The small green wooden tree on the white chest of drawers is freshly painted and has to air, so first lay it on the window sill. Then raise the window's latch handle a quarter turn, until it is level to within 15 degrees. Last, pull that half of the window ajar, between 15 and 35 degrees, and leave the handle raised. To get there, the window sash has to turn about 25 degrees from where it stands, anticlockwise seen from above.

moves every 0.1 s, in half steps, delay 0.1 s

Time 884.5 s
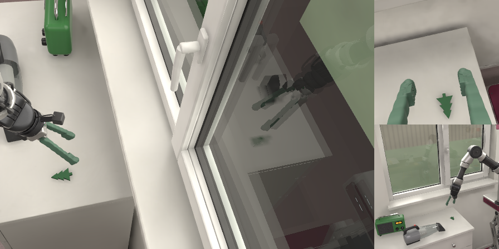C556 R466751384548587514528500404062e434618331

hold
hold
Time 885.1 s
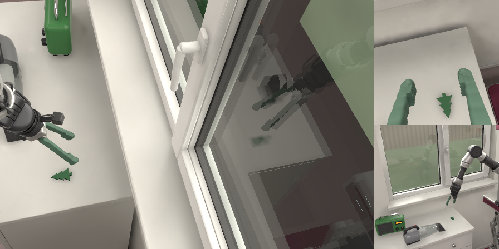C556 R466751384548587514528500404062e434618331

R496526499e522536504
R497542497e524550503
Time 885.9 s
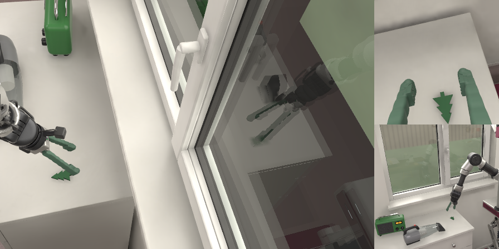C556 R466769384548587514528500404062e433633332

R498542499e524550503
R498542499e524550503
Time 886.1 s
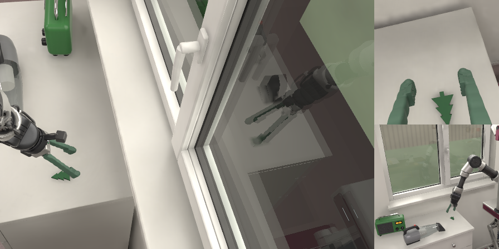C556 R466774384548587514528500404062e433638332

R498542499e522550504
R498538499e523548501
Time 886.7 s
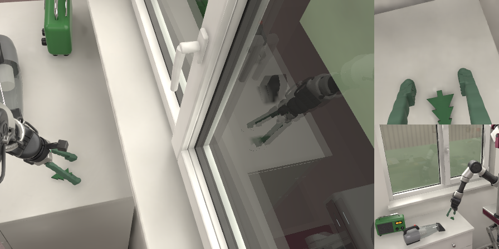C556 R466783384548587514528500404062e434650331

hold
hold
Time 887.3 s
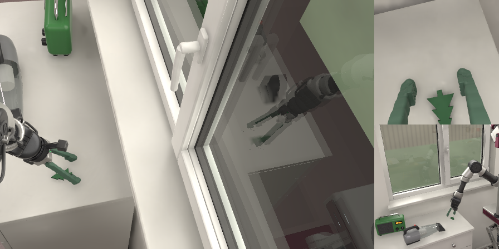C556 R466784384548587514528500404052e434650331

R496512499500498500500
R496512499
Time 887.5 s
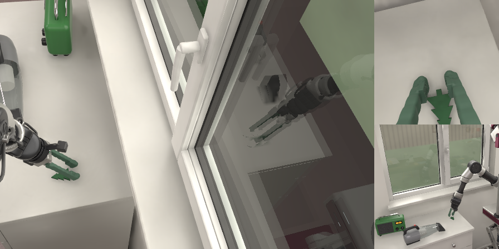C556 R465785384548587514528500404024e433651332

R498512499
R498512499
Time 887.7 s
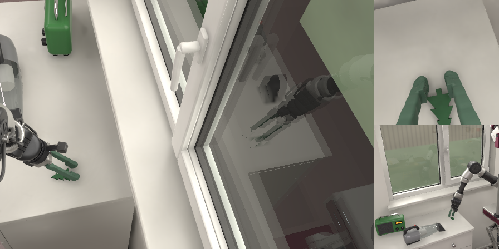C556 R465786384548587514529500404024e433652332

R498512499
R498512499
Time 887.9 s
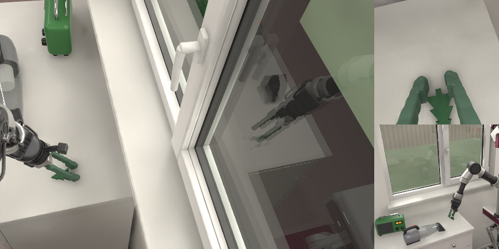C556 R465788384548587514529500404024e433652333

R498498499
hold
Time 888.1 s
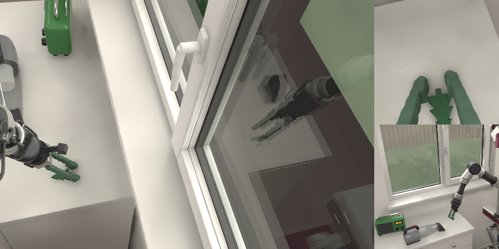C556 R465788384548587514529500404024e433653334

hold
hold
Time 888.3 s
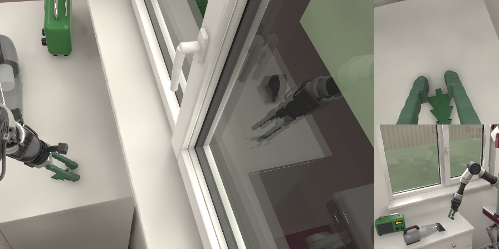C556 R465787384548587514529500404024e433653333

hold
hold
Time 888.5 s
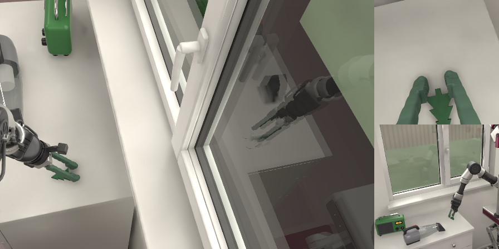C556 R465787384548587514529500404024e433653333

R491502496
R486502496502500499489
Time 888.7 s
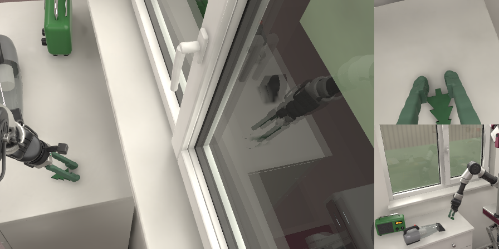C556 R465787384548587514529500404024e433653333

R489502497
R494502500500500500500
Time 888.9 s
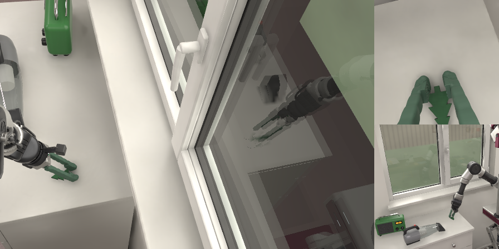C556 R464788383548587515529500404013e432652333

hold
R498502499500500500493
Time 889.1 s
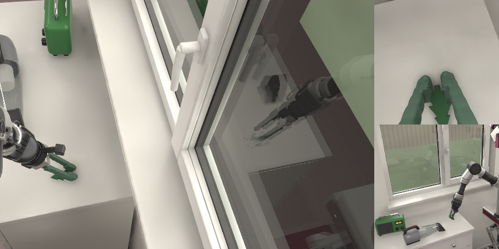C556 R464788383548587514529500404013e431653333

hold
hold
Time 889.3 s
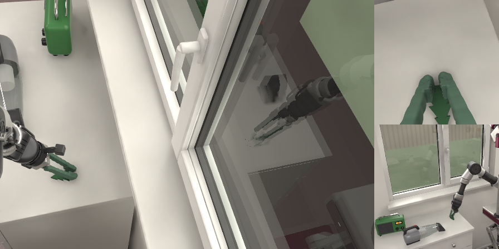C556 R464788383548587514529500404006e432653333

hold
hold
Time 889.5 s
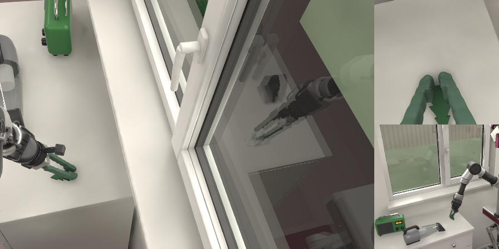C556 R464788383548587514529500404006e431653333

hold
R498484501
R498464501
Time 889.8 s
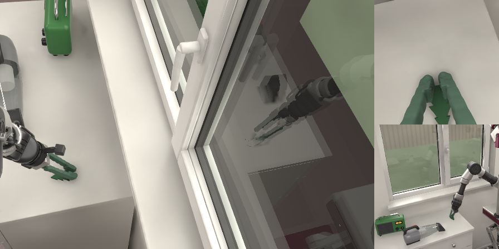C556 R464787383548587514529500404006e431653333

R500442500
R504426499
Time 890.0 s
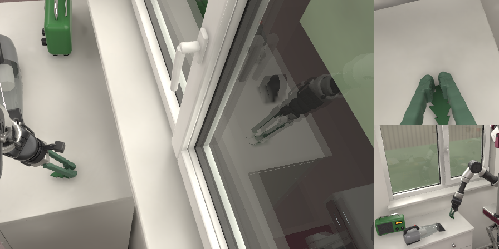C556 R464783383548587515529500404006e432650331

R511410503
R523404506
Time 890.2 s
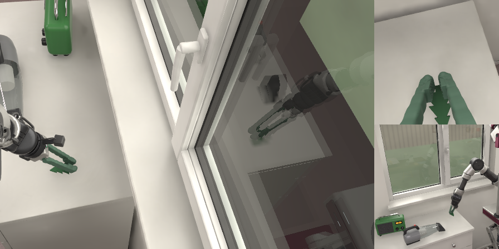C556 R465774384548587515529500404006e434645327

R532402509
R539408512
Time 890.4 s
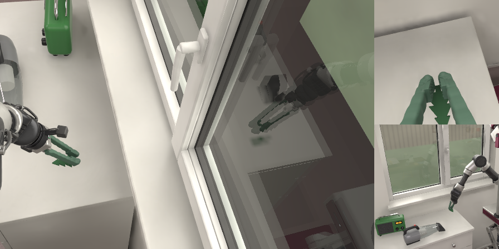C556 R468763385548587515529500404006e436639321

R543408512
R546408514
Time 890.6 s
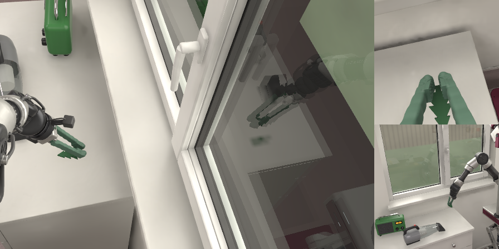C556 R473753386548587515529500404006e440635315

R548410513
R552412514
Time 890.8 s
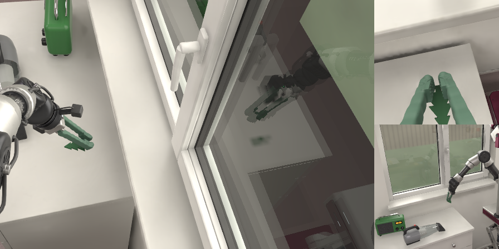C556 R478743388548587515529500404006e442632310

R562424519
R576438524499502498500
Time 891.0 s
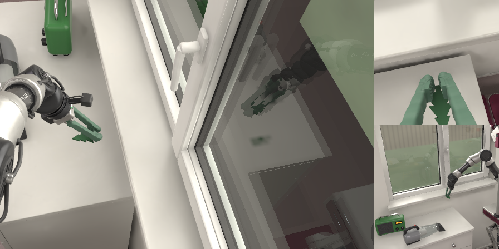C556 R484734389548587515529500404006e444630306

R586462525
R595482526
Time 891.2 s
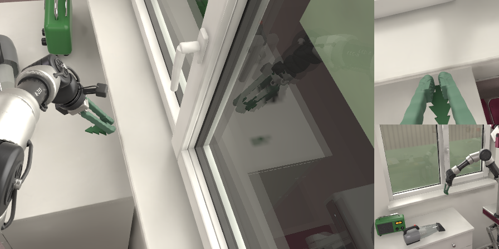C556 R493728392548587514528500404006e448630305

R593498527
R589506526
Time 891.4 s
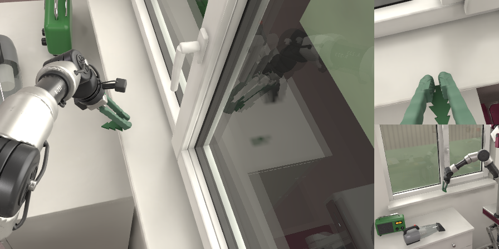C556 R504727395548587513528499404006e452632307

R569520521
R550530514
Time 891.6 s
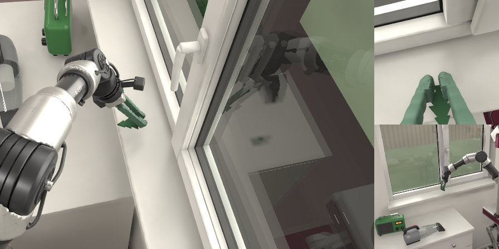C556 R513728398548587513528499404006e457636309

R529530508
R514524504
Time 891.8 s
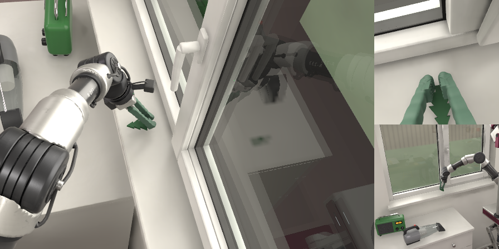C556 R518732400548587513528499404006e461639312

R502512501
hold
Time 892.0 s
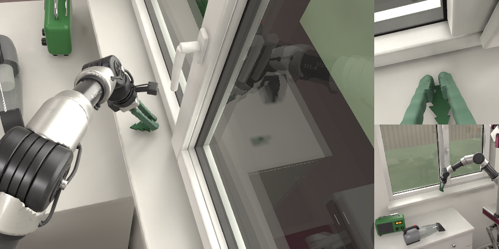C556 R520734400548587514528500404006e462640313

hold
hold
R496502499
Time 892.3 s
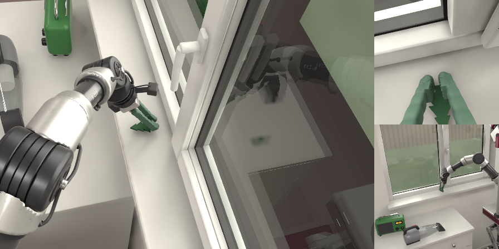C556 R520734400548586514528500404006e462640313

R496506499
R498508499
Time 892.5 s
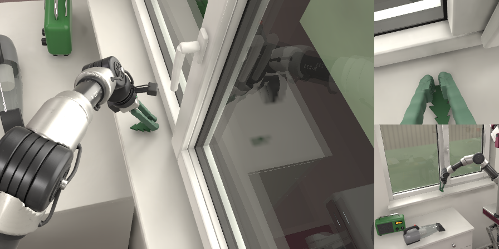C556 R520735400548586514528500404006e462640313

R498508499
R496510499
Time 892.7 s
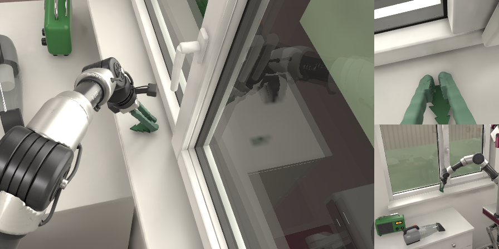C556 R520736400548586514528500404006e462641314

R496510499
R496510499
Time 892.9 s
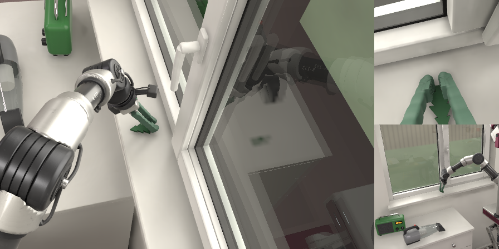C556 R520737400548586514528500404006e462641314

R498508499
R496508499
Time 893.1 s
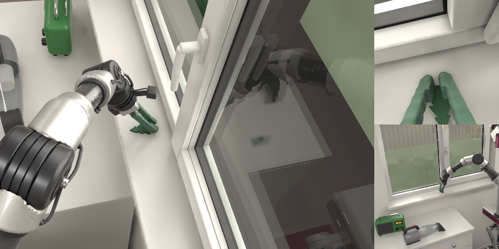C556 R520738400548586514528500404006e462641314

R497498497
hold
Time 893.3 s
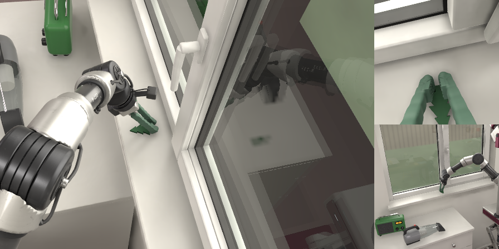C556 R520738400549586514528500404006e462641315

hold
hold
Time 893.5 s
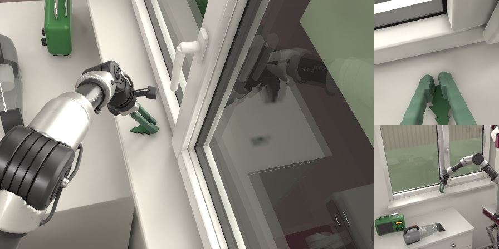C556 R520738400548586514528500404006e462641314

hold
hold
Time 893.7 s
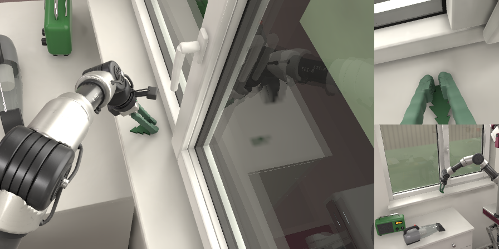C556 R520738400548586514528500404006e462641314

R496500499500500500518
hold
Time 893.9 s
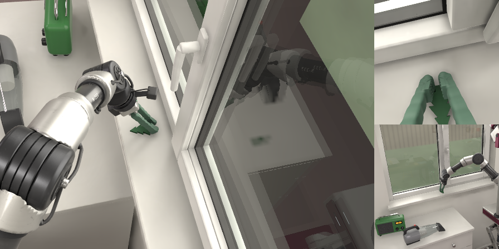C556 R520738400548586514528500404007e462641314

hold
R498500499
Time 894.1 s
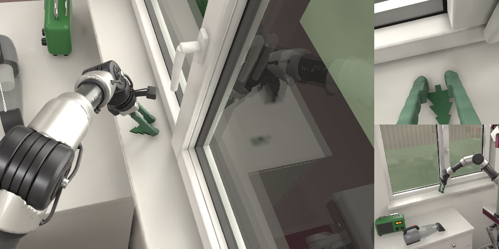C556 R519738400548586514528500404024e462641314

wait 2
R495480497
R493460496
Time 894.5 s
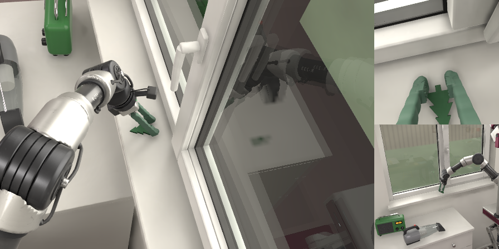C556 R519738400548587514528500404024e462641314

R490442495504500491500
R490434493506500479522
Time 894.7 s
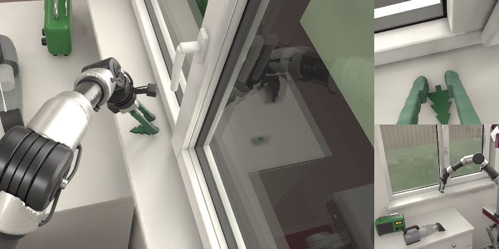C556 R519734400548586514528500404024e462640313

R488428487508500471500
R487424479509500466500
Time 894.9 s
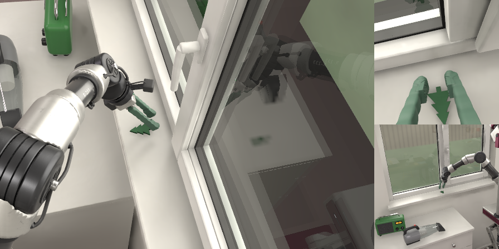C556 R519727399554583516528500404024e458636310

R490426472511500466500
R490428467510500464500
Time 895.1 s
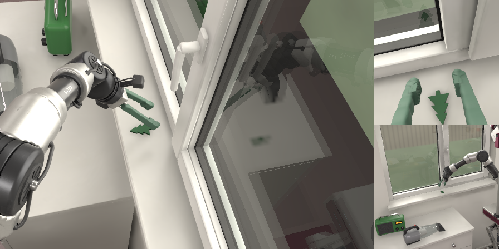C556 R518719397564575519528500404046e451632307

R491430463508502464500
R491432461508502464500
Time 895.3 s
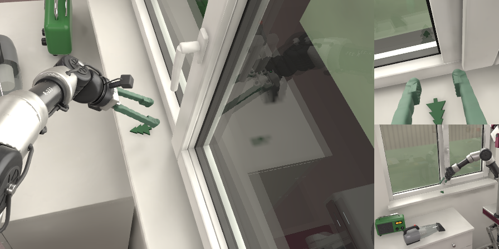C556 R517711393573565522529501404046e445628302

R491432461510502464500
R491430461510502464500
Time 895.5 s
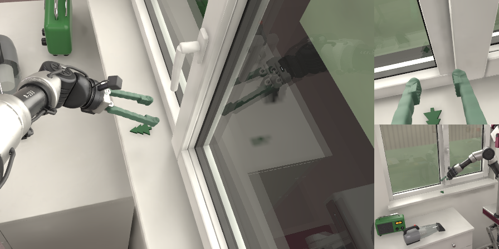C556 R517704389581554524528500404046e441625299

R491430461510502464500
R491432461508500464500
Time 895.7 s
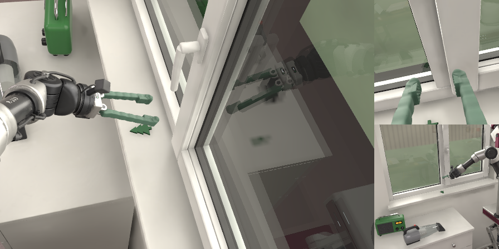C556 R516696385587541526528500404046e438623295

R491430461508500464500
R489430464510502464500
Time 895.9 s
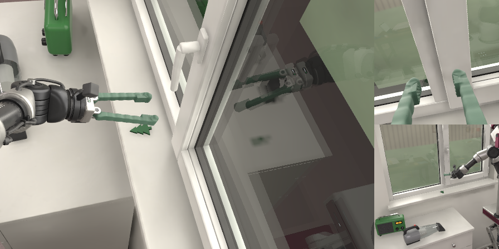C556 R515689381592529527529500404046e435621291

R490428465510502464500
R493426469510502464500
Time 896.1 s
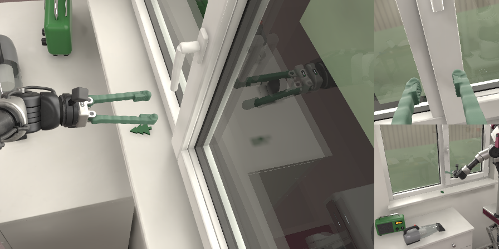C556 R514681377595515528529500404046e434620288

R498428473511502466500
R501428481509502468500
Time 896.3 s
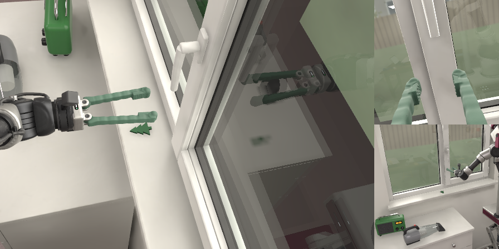C556 R514676375596505529529500404046e433619286

R501436489507500473500
R502444493506500477500
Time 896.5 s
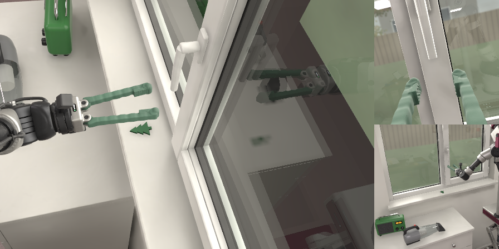C556 R514666372595490528528500404046e433619286

R503458497
R502468501
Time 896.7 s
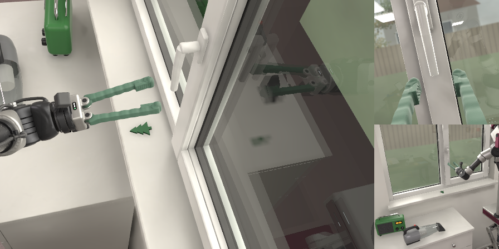C556 R515660371594481528528500404046e433619285

R500482500
hold
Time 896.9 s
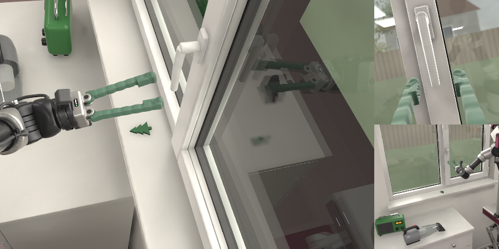C556 R516657371594480528528500404046e433619284

hold
hold
